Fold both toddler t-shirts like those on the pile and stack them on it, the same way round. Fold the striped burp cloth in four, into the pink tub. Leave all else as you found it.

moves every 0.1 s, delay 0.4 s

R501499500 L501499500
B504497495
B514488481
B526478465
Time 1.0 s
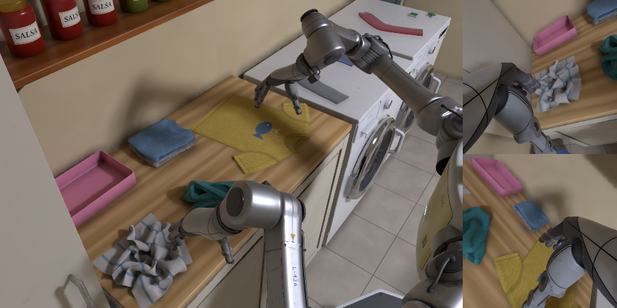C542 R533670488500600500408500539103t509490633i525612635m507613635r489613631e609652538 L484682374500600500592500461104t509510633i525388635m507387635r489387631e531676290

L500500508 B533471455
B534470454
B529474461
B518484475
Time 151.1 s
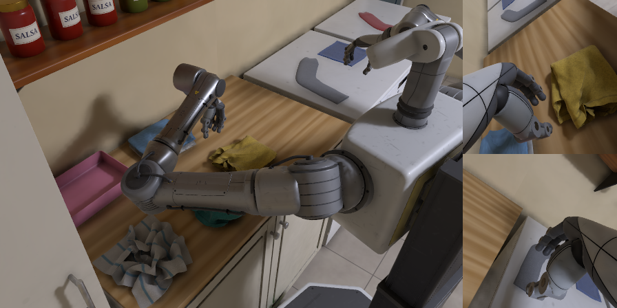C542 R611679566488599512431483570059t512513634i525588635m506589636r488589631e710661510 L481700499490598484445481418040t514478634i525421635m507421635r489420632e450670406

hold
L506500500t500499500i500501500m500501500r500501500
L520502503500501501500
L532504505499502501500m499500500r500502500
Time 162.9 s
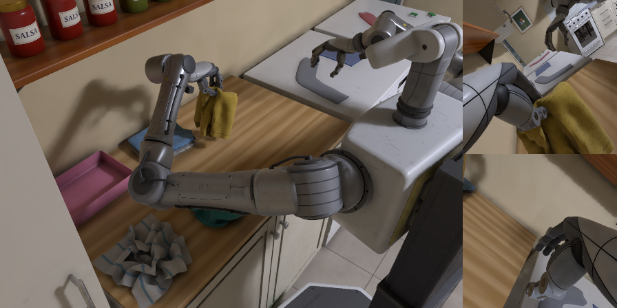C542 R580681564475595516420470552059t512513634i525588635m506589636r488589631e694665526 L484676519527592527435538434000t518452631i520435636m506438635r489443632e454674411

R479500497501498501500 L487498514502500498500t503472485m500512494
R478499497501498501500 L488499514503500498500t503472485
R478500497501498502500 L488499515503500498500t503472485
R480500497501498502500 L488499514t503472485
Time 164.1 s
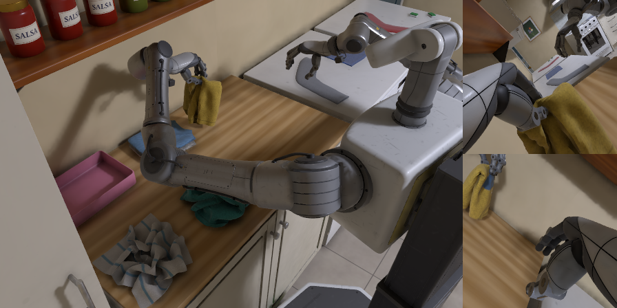C542 R559682563470594516418466545059t512513634i525588635m506589636r488589631e676674536 L472676535533589533437547438000t518452631i520435636m506438636r489444632e459670426

R500499499 Lt503472485
Lt503472484
Lt503472484
Lt503472484
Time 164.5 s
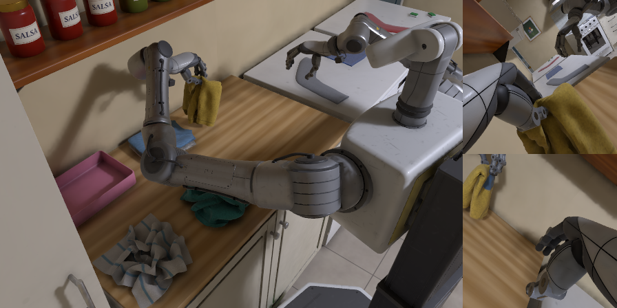C542 R558682563470594516418466545059t512513634i525588635m506589636r488589631e675674536 L472676536534588533437547438000t518452631i520435636m506438636r489444632e459670426

Lt503472485
Lt503472485
Lt503472485
Lt503472484
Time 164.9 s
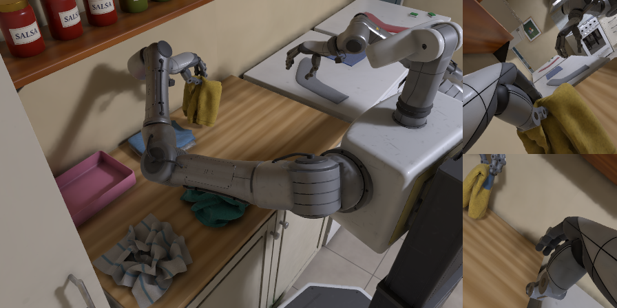C542 R558682563470594516418466545059t512513634i525588635m506589636r488589631e675674536 L472676536534588533437547438000t518452631i520435636m506438636r489444632e459670426

Lt503472484
Lt503472484
Lt503472485
Lt503472485
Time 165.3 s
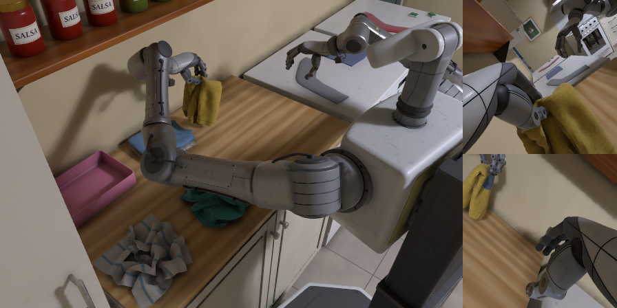C542 R558682563470594516418466545059t512513634i525588635m506589636r488589631e675674536 L472676536534588533437547438000t518452631i520435636m506438636r489444632e459670426

Lt503472485
Lt503472484
Lt503472484
Lt503472484
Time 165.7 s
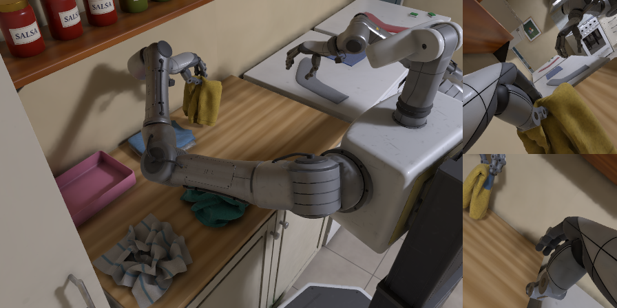C542 R558682563470594516418466545059t512513634i525588635m506589636r488589631e675674536 L472676536534588533437547438000t518452631i520435636m506438636r489444632e459670426

Lt503472485
Lt503472485
Lt503472485
Lt503472484
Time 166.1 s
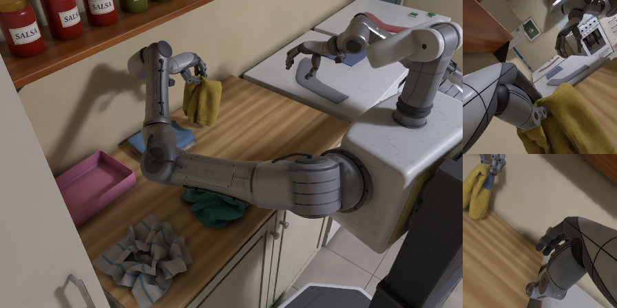C542 R558682563470594516418466545059t512513634i525588635m506589636r488589631e675674536 L472676536534588533437547438000t518452631i520435636m506438636r489444632e459670426

Lt503472484
Lt503472484
Lt503472485
L497499499t503472485
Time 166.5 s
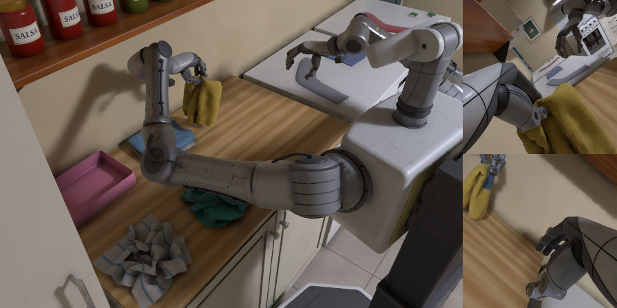C542 R558682563470594516418466545059t512513634i525588635m506589636r488589631e675674536 L472676536534588533437547438000t518452631i520435636m506438636r489444632e459670426

L490499500t503472485
L485499501501499500500t503472484
L484499501t503472484
L485499501500498500500t503472484
L487498500t503472485
L488498500t503472485
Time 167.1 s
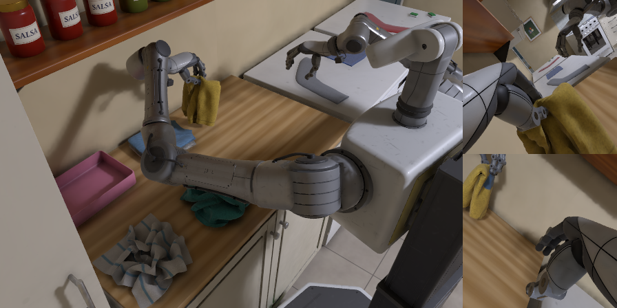C542 R559682563470594516418466545059t512513634i525588635m506589636r488589631e675674536 L470676536534588533437547438000t518452631i520435636m506438636r489444632e459669427

L488499499500499501500t503472485
L489499498500498501500t503472484
L490499497t503472484
L492498497501498500500t503472484
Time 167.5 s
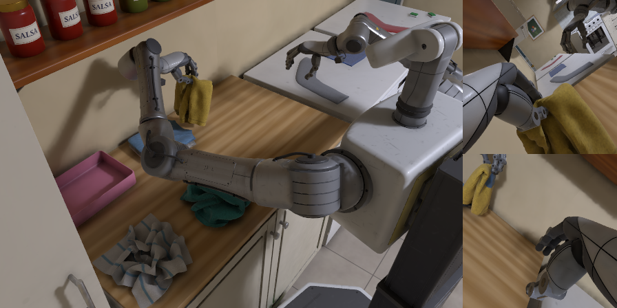C542 R558682563470594516418466545059t512513634i525588635m506589636r488589631e675674536 L463676537534588533439547437000t518452631i520435636m506438636r489444632e459667428

L493499496t503472484
L494500495t503472485
L495502495t503472485
L496504495t503472484
